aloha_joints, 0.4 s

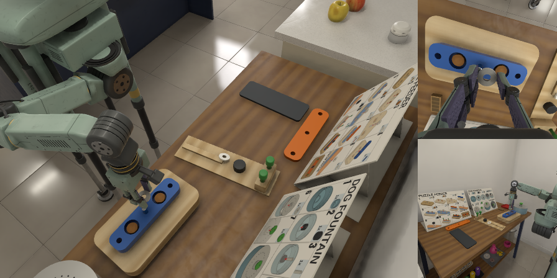R joints 90 108 -70 105 -66 103 8, 593 -239 983, 0 1 -100, -23 97 1, 32. Torso joints 588. Base. Camera 993 -408 1689, -41 45 -80, 80 59 -8
[1.571, 1.892, -1.220, 1.838, -1.150, 1.804, 0.139, 0.27, 0.588, 0.000, 0.000, 0.000]

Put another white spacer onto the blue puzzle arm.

[1.574, 1.876, -1.245, 1.820, -1.187, 1.795, 0.103, 0.24, 0.588, 0.000, 0.000, 0.000]
